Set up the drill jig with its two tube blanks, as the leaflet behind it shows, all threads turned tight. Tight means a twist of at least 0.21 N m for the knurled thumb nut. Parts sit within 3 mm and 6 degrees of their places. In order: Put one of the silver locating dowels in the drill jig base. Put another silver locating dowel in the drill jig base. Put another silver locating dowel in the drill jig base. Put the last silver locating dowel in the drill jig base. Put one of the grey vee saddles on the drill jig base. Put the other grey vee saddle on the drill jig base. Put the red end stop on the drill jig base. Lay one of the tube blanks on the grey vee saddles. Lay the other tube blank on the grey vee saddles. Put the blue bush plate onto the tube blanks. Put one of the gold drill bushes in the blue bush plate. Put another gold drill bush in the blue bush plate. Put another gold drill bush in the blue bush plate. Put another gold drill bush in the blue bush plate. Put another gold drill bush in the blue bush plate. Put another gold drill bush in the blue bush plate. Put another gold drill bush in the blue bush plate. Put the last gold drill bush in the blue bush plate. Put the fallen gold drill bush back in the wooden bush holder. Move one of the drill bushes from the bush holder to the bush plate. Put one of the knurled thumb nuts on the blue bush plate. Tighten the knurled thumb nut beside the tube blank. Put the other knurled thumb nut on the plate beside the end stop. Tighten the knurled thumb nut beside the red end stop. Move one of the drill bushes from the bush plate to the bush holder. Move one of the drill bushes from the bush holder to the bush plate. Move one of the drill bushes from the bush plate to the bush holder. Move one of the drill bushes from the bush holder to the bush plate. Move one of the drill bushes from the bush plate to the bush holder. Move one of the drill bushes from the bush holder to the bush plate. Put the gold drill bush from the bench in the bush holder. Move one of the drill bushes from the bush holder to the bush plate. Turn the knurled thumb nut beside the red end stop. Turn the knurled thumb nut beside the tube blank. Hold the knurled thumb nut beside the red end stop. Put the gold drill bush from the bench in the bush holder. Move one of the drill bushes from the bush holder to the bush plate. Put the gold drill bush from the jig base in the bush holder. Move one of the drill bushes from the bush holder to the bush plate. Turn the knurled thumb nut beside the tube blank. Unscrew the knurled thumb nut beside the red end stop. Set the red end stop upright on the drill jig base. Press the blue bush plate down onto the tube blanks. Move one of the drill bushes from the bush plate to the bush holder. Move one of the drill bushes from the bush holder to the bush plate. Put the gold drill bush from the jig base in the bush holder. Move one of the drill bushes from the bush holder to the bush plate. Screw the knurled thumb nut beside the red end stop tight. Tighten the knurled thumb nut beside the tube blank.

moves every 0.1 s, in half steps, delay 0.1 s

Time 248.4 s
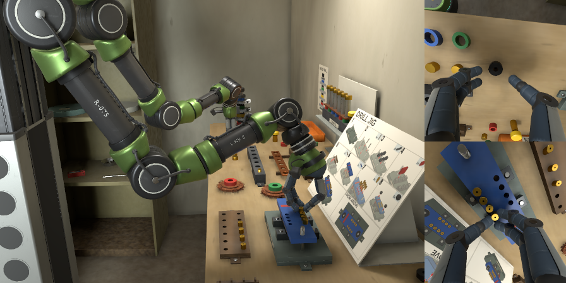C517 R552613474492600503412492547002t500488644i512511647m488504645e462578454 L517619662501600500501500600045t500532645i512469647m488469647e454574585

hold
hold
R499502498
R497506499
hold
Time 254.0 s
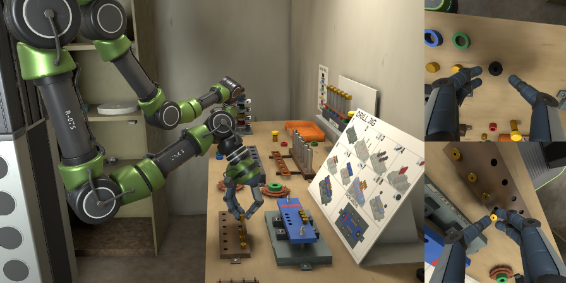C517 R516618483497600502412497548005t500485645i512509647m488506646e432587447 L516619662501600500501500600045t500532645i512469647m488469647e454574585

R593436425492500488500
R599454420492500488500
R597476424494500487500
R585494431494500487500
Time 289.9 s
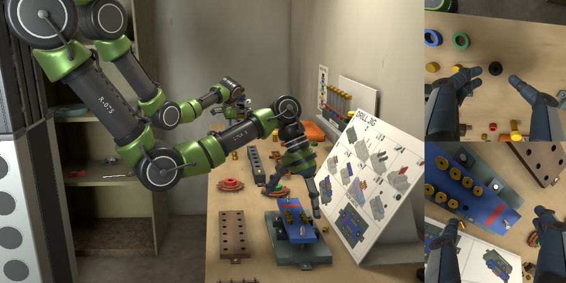C517 R548613486488599513431483570126t500425646i512574646m488574646e465575458 L517619662501600500501500600045t500532645i512469647m488469647e454574585

R499456498
R499456498
R497458499
R497468499
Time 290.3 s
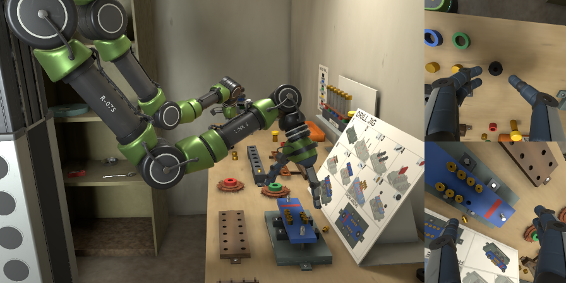C517 R549606486488599513431483570126t500425646i512574646m488574646e466574459 L517619662501600500501500600045t500532645i512469647m488469647e454574585

hold
hold
hold
hold
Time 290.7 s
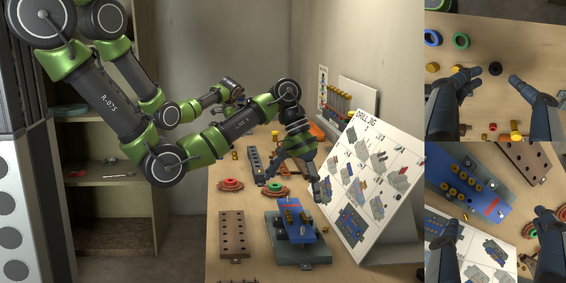C517 R549603486488599512431483570126t500425646i512574646m488574646e467574459 L517619662501600500501500600045t500532645i512469647m488469647e454574585

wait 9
R520502491498510496500t500504499i500495500m500495500
R542508482496522495500t500512499i500487500m500487500
R574524474492538493500i500487500m500488500
R594540469487550491500t500511500i500488500m500488500
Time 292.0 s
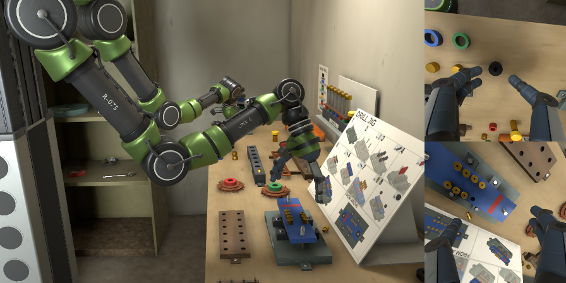C517 R552604485490599512435484574114t500433646i512565647m488565647e469573460 L516619662501600500501500600045t500532645i512469647m488469647e454574585

R597562467484556490500t500512500i500488500m500488500
R586576471484558490500t500512500i500488500m500488500
R562584477485552492500t500512500i500488500m500488500
R540582486488546493500t500512497i500488494m500488495
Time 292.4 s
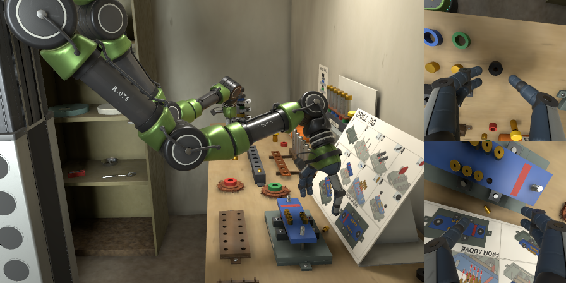C517 R567614480497600506459493591086t500447646i512550646m488550647e479565462 L517619662501600500501500600045t500532645i512469647m488469647e454574585

R520568491489534494500t500512492i500488489m500488490
R506552495493522494500t500513486i500487486m500487485
R501532497t500512487i500489490m500489489
Rt500511492i500489495m500489494
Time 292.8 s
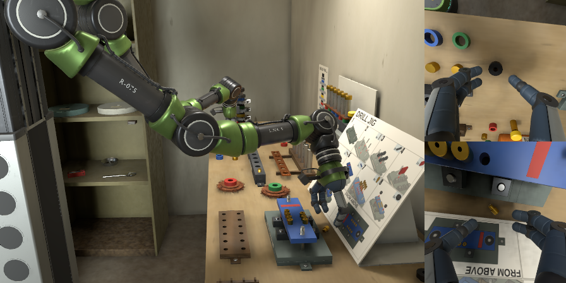C517 R571624479500600501476499597052t500464635i512533634m488533634e486558465 L517619662501600500501500600045t500532645i512469647m488469647e454574585

R497506499500502500500t500510497i500490498m500490498
Ri500494499m500494499
Rt500506499i500494499m500495499
Rt500506500m500495500
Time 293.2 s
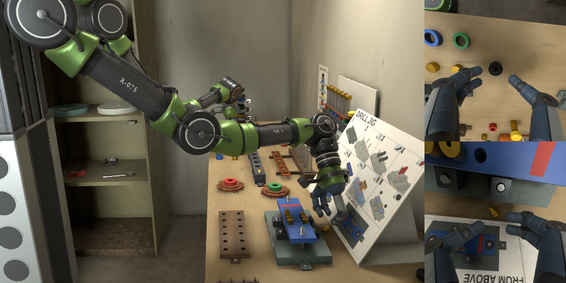C517 R571626479500600500477500597031t500475630i512523631m488523631e486557465 L516619662501600500501500600045t500532645i512469647m488469647e454574584

Rt500502499i500499500m500499500
Rt500504498i500497499m500497499
Rt500502499i500499500m500499500
Rt500503499i500498499m500498499
Rt500499501i500500501m500501500
Rt500501500i500499500m500499500
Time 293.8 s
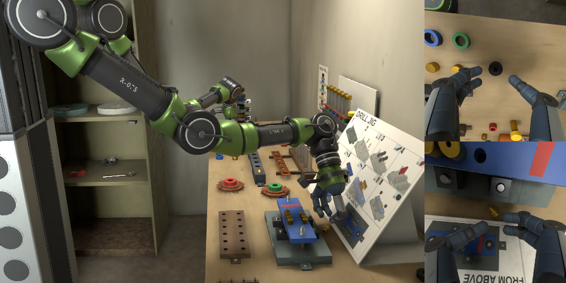C517 R571626479500600500477500597021t500480629i512519631m488519631e486557465 L517619662501600500501500600045t500532645i512469647m488469647e454574585

Rt500499501i500500501m500500501
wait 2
R496506497
R496516497
R496524497
R496526497499502498500
R496526497
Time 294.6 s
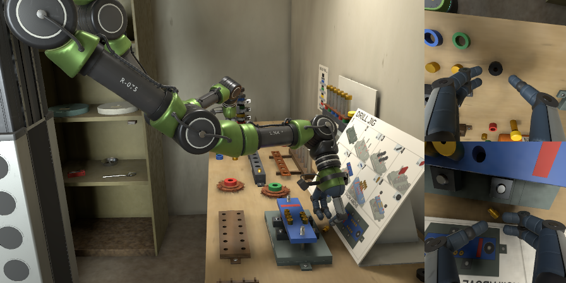C517 R571628479500600500477500597022t500480629i512519631m488519631e487557465 L517619662501600500501500600045t500532645i512469647m488469647e454574585

R496524497
R496520497
hold
R496506497
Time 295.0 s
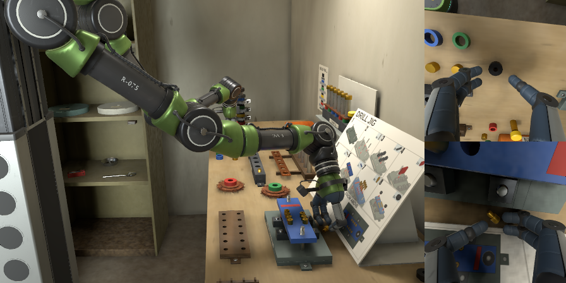C517 R571632479501600500478500598022t500480629i512519631m488519631e488556466 L517619662501600500501500600045t500532645i512469647m488469647e454574585

hold
hold
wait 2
R499498498
R499500498
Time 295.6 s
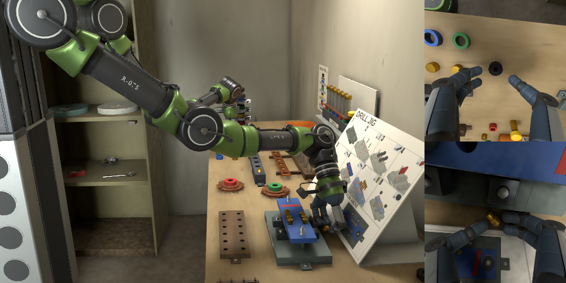C517 R571633478501600500478500598022t500480629i512519631m488519631e488555466 L517619662501600500501500600045t500532645i512469647m488469647e454574585

hold
R497500499
R496500497
R496502497
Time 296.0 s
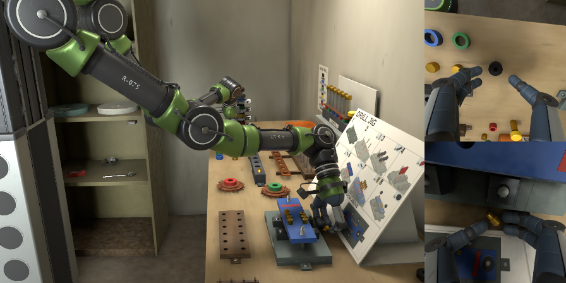C517 R571633479501600500478500598022t500480629i512519631m488519631e488555466 L517619662501600500501500600045t500532645i512469647m488469647e454574585

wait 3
Rt500503501i500495500m500496500
Rt500504501m500495500
Rt500504501i500494500m500495500
R496500500t500505501i500494500m500495500
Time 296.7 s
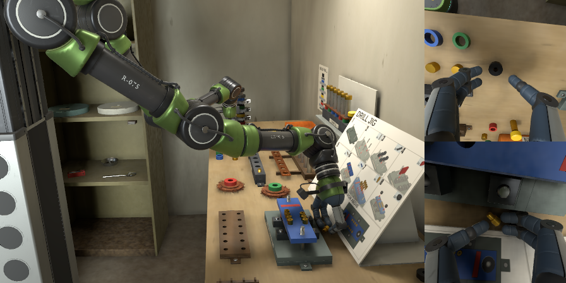C517 R571633478501600500478500598016t500483629i512516631m488516631e488555466 L516619662501600500501500600045t500532645i512469647m488469647e454574585

Rt500505500i500494500m500495500
Rt500505500i500494500m500495500
Rt500499500i500499499m500495500
R496500497t500499500m500495500
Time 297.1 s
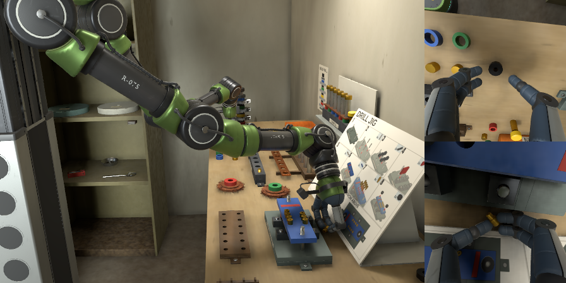C517 R571633479501600500478500598007t500487630i512511632m488511631e488555466 L517619662501600500501500600045t500532645i512469647m488469647e454574585

Rm500495500
Rt500503499i500496499m500500499
Rt500505498i500495498m500500498
R496500497
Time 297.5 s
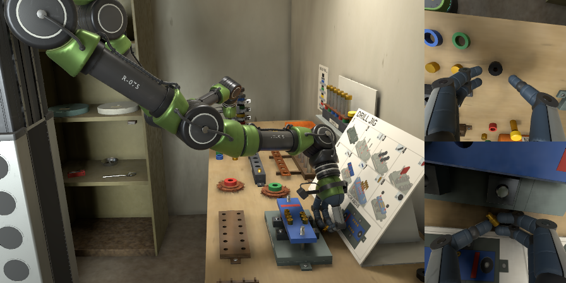C517 R571633479501600500478500598005t500487629i512511631m488506631e488555466 L517619662501600500501500600045t500532645i512469647m488469647e454574585

hold
Rt500503499
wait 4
R496490497
R496484497
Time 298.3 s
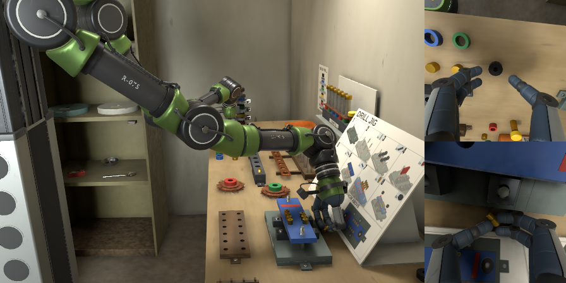C517 R571634479501600500478500598003t500488629i512511631m488506629e488555466 L517619662501600500501500600045t500532645i512469647m488469647e454574585

R496476497
R497474499
R495480498
hold
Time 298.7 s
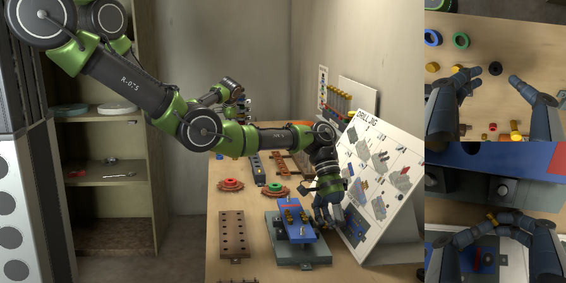C517 R571631479501600500478500598003t500488629i512510631m488506629e487556465 L517619662501600500501500600045t500532645i512469647m488469647e454574585

hold
hold
hold
R496470497
R491442495
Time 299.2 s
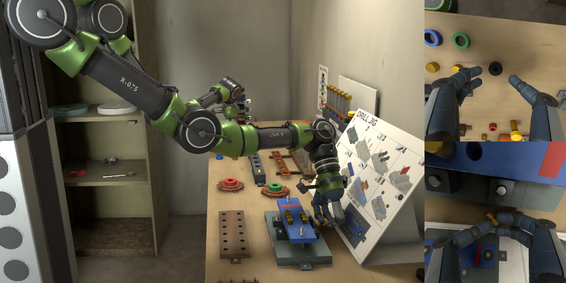C517 R571630479501600500478500598003t500488629i512510631m488506629e487557465 L517619662501600500501500600045t500532645i512469647m488469647e454574585

R473410489
R450392479500502500500
R431396471501508497500
R431410466502518490500
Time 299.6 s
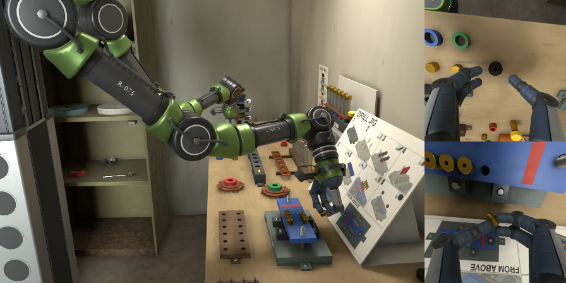C517 R568619478501600500478500598003t500488629i512510631m488506629e482562464 L517619662501600500501500600045t500532645i512469647m488469647e454574585

R466434470507536477500
R509452476513554461500
R544466481522566452500
R557474484529572449500
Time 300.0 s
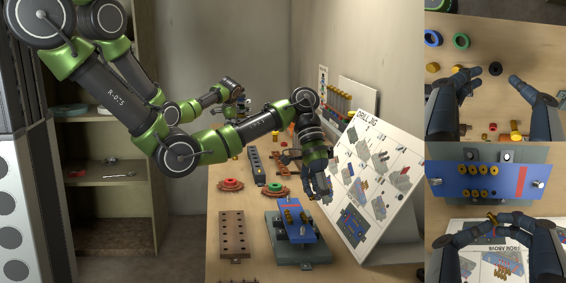C517 R562607474511599502493499600003t500488629i512510631m488506629e475569460 L516619662501600500501500600045t500532645i512469647m488469647e454574585

R555480485537574452500
R545482488543574455500
R536486492549574459500
R529486495554574464500
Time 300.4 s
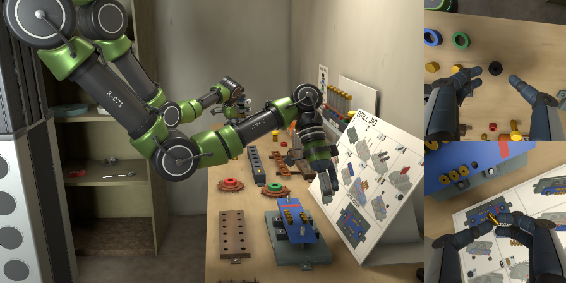C517 R571604472539592508528480594003t500488629i512510631m488506629e474570457 L517619662501600500501500600045t500532645i512469647m488469647e454574585

R520488500557572471500
R512490503560572476500
R505492506561572484500
R495492509564574490500
